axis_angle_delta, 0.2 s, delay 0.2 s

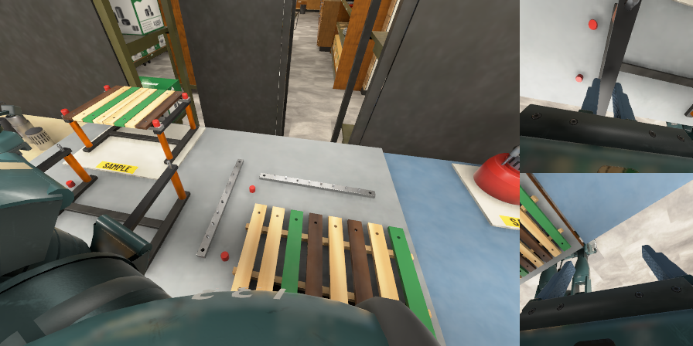R 329 -378 260, 0 0 -100, 0 -100 0, 110. L 137 741 141, 0 0 -100, 31 -95 0, 21. Base. Head 30 45. Camera 100 40 519, 62 35 -70, 49 -87 0

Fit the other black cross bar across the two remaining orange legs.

left position: 0.1 0.0 -0.2; gripper: 0.0
base: 0.0 0.0 0.0
